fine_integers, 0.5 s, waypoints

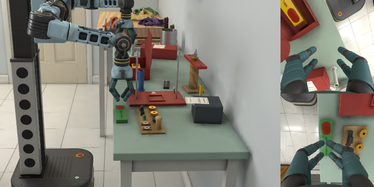R 363 -506 84, 0 0 -100, 100 3 0, 2, tips 18 -14 131, 19 4 131, -19 11 131, -19 -17 131. L 412 249 135, 0 0 -100, -86 50 0, 52, tips 19 34 131, 19 -34 131, -19 -34 131, -19 34 131. Base. Camera 307 -1964 644, 8 93 -35, 100 -8 2
36345,-50553,8444,21872,22497,48,194,1848,-1378,13093,1857,436,13122,-1857,1110,13084,-1857,-1705,13098,41236,24875,13454,-15664,27226,40,5229,1863,3406,13139,1857,-3443,13137,-1857,-3426,13144,-1857,3446,13101,0,0,0

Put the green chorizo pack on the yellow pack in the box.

36337,-50601,8219,21883,22506,55,3745,1848,-3170,13108,1857,3206,13136,-1857,3226,13086,-1857,-3218,13098,41216,24937,13492,-15638,27226,21,5238,1863,3466,13139,1857,-3468,13133,-1857,-3492,13150,-1857,3412,13098,3,22,1
